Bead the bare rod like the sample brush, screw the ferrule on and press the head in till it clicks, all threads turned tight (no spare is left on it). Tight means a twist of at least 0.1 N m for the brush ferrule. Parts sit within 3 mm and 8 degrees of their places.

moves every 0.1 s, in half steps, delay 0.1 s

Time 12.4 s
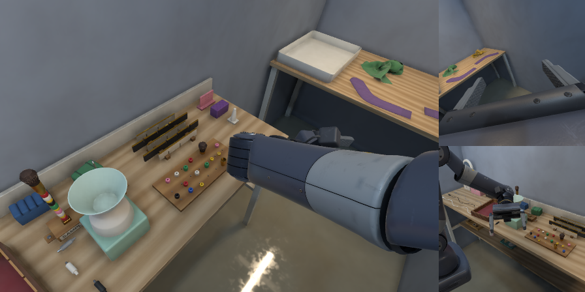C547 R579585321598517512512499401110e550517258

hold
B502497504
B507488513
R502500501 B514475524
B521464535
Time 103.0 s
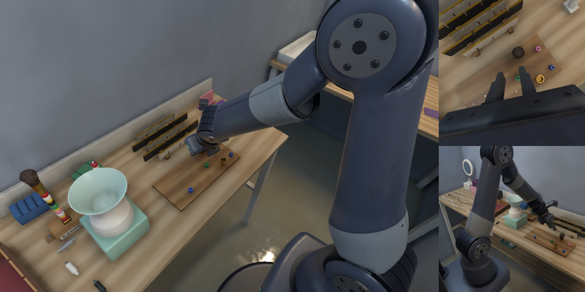C547 R502643378491588546588485545028e544523312

R555524505459540494500
R551520503457538501500
R545518502458536505500
R535514503465530507500
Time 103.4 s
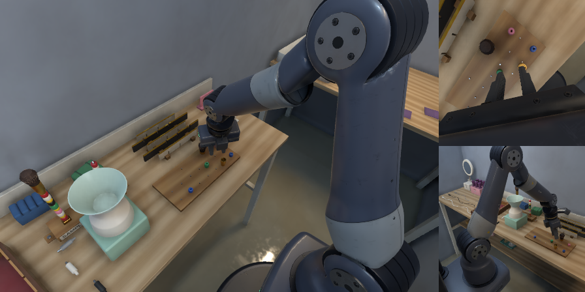C547 R514648379503598517598493521028e545527320

R524510501473522508500
R514504499485512507500
R507500499494504502500
R502498499
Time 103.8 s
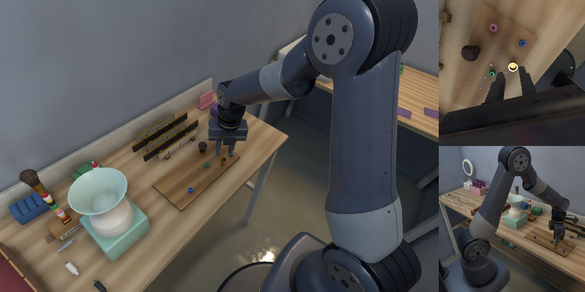C547 R519650380499600500600501508028e548529328

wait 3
R500500500
hold
hold
R502520499
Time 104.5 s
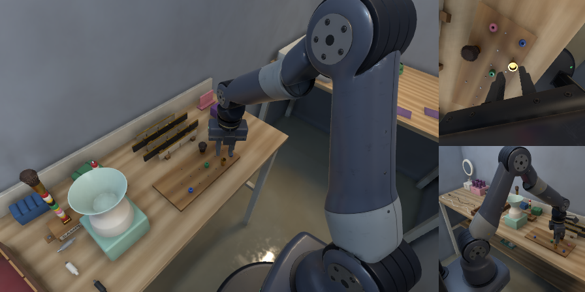C547 R519650379500600500600500508028e548530328

R504538499
R504542499
R502538499
R502528499
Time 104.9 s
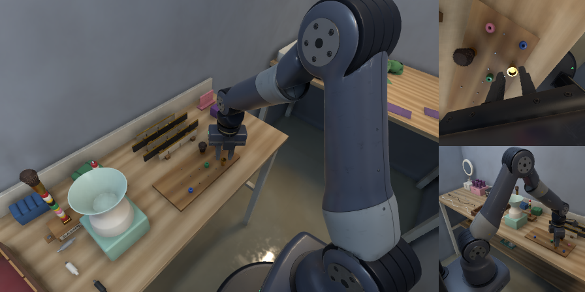C547 R519656379500600500600500508028e546532331

R502516499500500500485
R502508499
hold
hold
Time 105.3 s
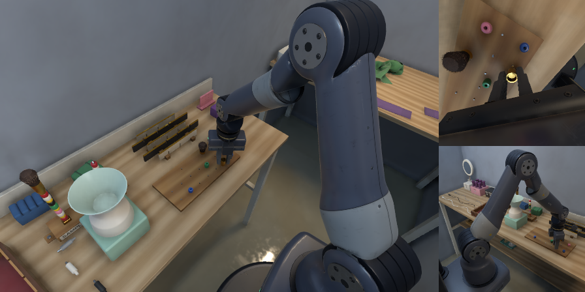C547 R519661379500600500600500508019e545535334

hold
R502502499500500500492
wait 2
R499474498
R493446495500496500500
R469430486500486500500
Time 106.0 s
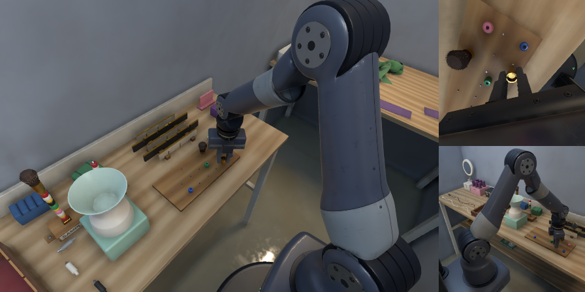C547 R519657379500600500600500508019e545534333

R443428476500478500500
R425432470500476500500
R417440466500474500500
R413448464500474500500
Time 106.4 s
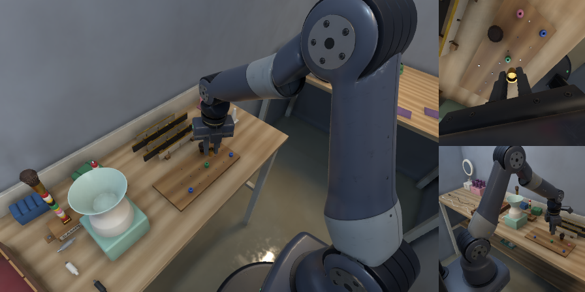C547 R506642374500600500597500524019e544528323

R410450464498474501500
R410454464498474501500
R410458464500474500500
R409458462501474502500
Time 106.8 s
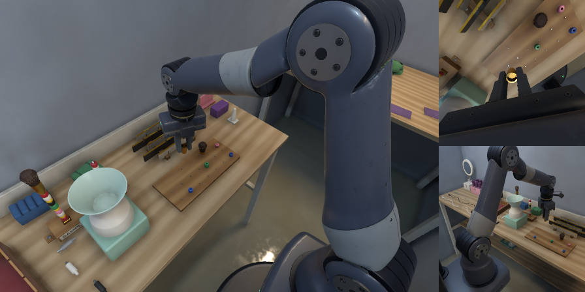C547 R485632367500600500590500543019e538528317

R410460464500474503500
R409462462498474501500
R407466464500474500500
R406466462500474500500
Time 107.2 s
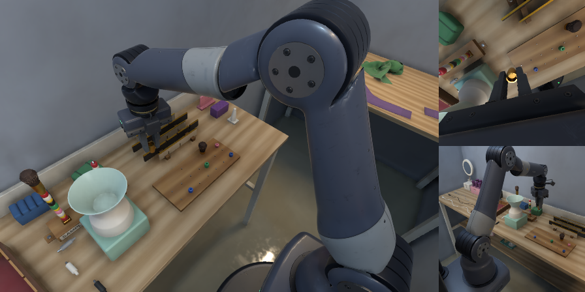C547 R465623359500600500580500560019e530531314

R407468464498476501500
R407472464500476503500
R410476464501474502500
R427484469500480500500
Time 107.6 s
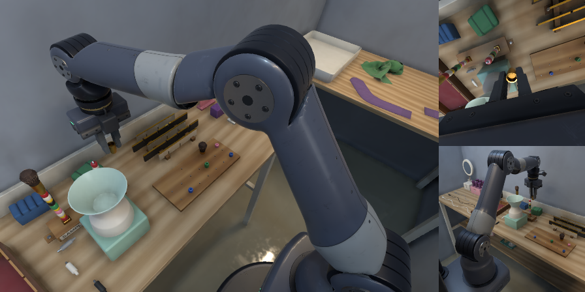C547 R443617351500600500567500574019e518538312

R446490477498486501500
R473494488498492501500
hold
hold
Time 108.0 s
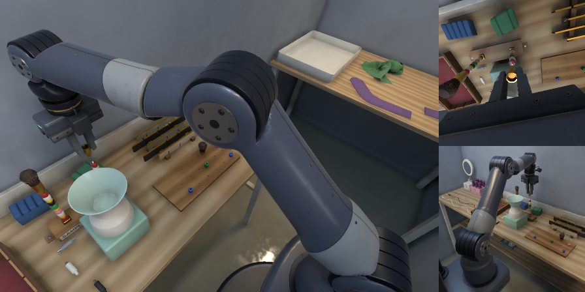C547 R433615347500600500560500580019e510546311

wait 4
R502498503
hold
R503498500
hold
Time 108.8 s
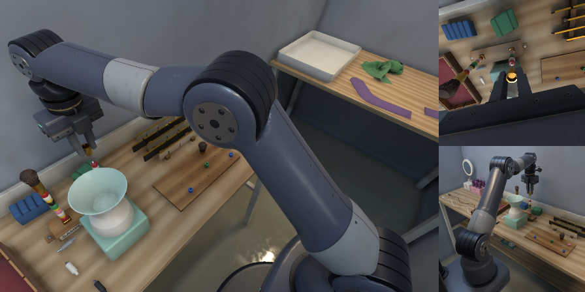C547 R433615347500600500560500580019e510546311

hold
R501516502
R501532502
R501530502
R503520500501500502500
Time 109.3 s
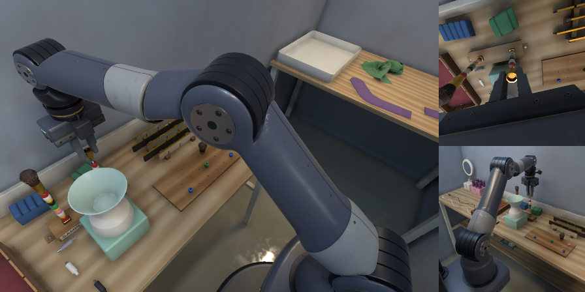C547 R433620347500600500560500580019e509547312

R503514500
R503510500500508500500
R503506500500544500500
R503500500500582500500
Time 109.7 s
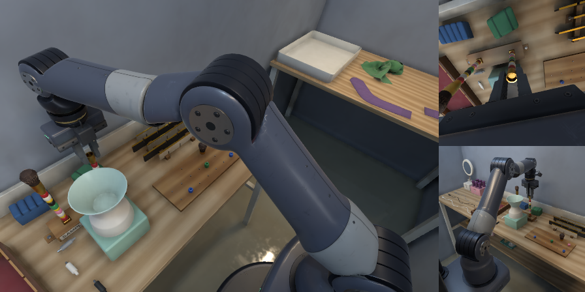C547 R433623347500600500565500576019e509547312

R503500500500598500500
R503500500500602500500
R503500500500602500500
R503500500500604500500
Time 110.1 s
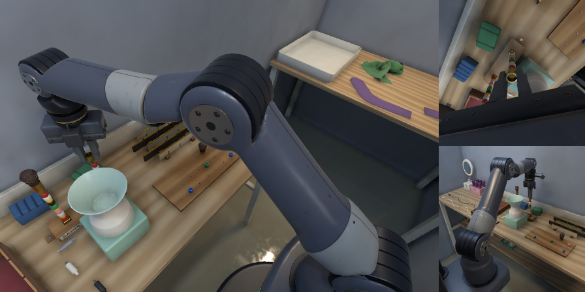C547 R433623347500600500599500512019e509547312

R504500499500604500500
R504500499500604500500
R504500499500602500500
R503500500497604500500
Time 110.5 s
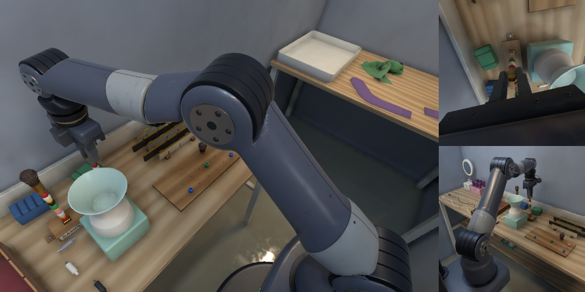C547 R433623347500600501585501447019e509547312

R503500500497604500500
R503500498499602498500
R503500498500602500500
R503500498500604500500
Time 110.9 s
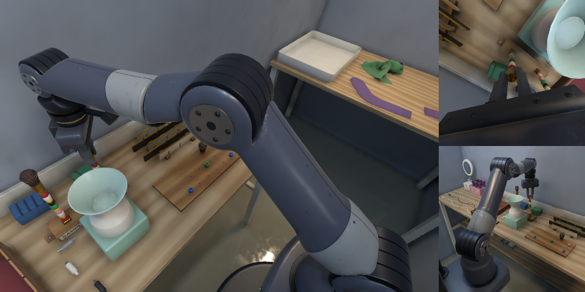C547 R433623347500600501513501401019e509547312

R503500500498604501500
R502500499498602501500
R502500499498604501500
R502500499498602501500
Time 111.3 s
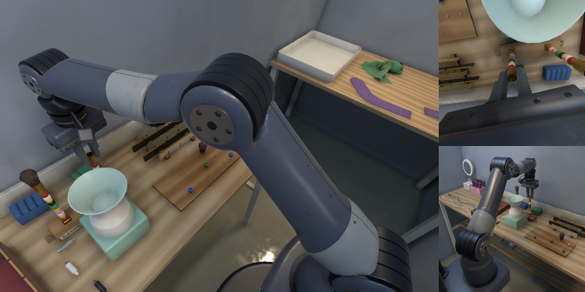C547 R433623347500600501439501421019e509547312

R502500499498602501500
R502500499498602501500
R502500499498602501500
R502500499498602501500
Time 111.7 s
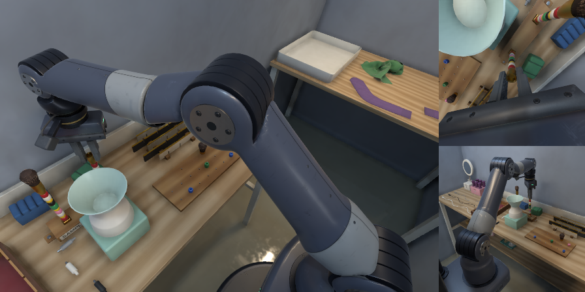C547 R433623347500600501401500486019e509547311

R500500500498602501500
R500500500498604501500
R500500500498604501500
R503500500498602501500
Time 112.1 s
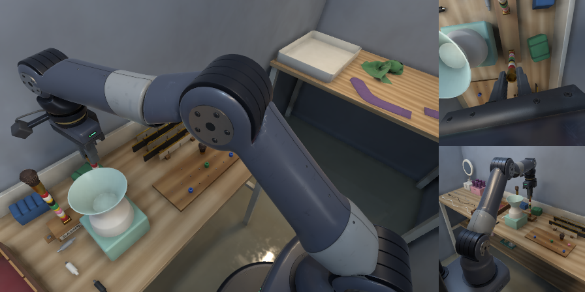C547 R433623347500600500420500560019e509547312

R503500500500602500500
R503500500500604500500
R503500500500604500500
R503500500500596500500
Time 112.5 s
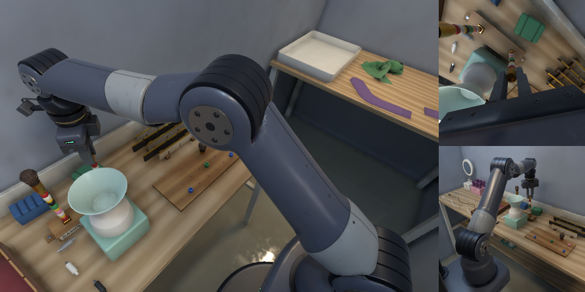C547 R433623347500600500486500599019e509548312

R503500500500560500500
R503500500500520500500
hold
hold
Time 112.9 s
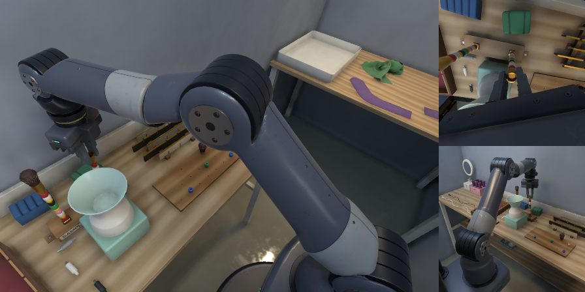C547 R433623347500600500522500598019e509548312

R503500500500500500510
R504498499500492500508
R504496499500452500500
R503496500500410500500
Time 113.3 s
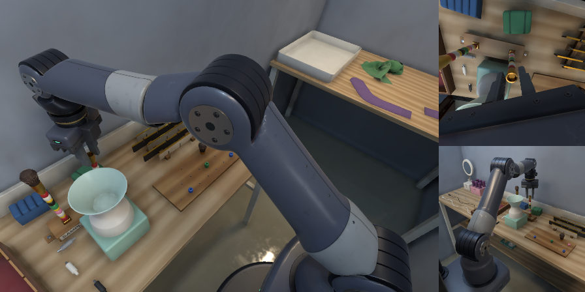C547 R433623347500600500516500599027e509547312

R502498499500392500500
R502498499500390500500
R503498500501390502500
R503498500501390502500
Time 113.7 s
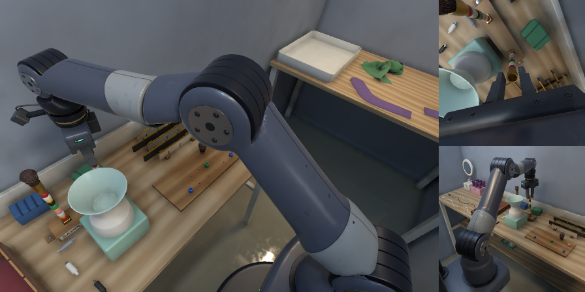C547 R433623347500600500440500580027e509548312

R503498500500390500500
R503498500500390500500
R503498500500390500500
R503498500500390500500
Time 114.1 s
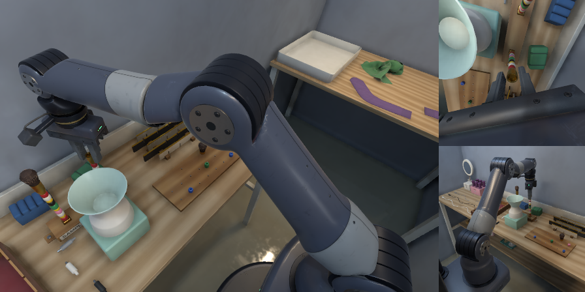C547 R433623347500600500400500509027e509547312

R502498499500388500500
R503498500500388500500
R503498500500390500500
R503498500500392500500
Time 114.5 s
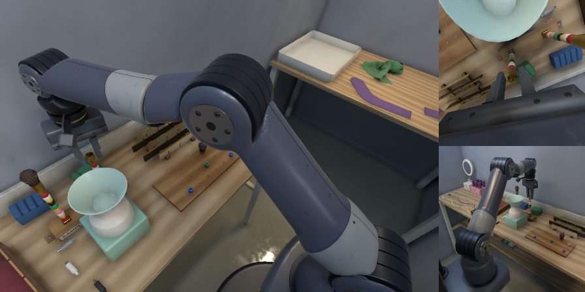C547 R433623347500600500427500431027e509547312

R503498500500392500500
R503498500500390500500
R503500500501390502500
R503500500501390502500
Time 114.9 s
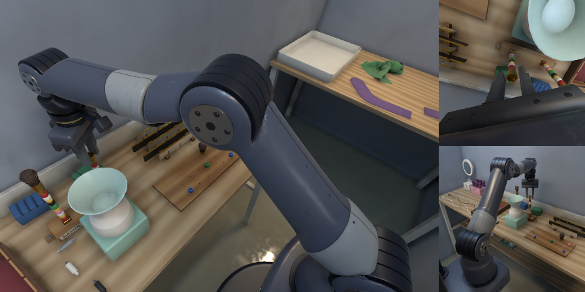C547 R433623347500600500502500400027e509547312

R502498499500390500500
R502496499500390500500
R503498500500390500500
R503498500501388502500
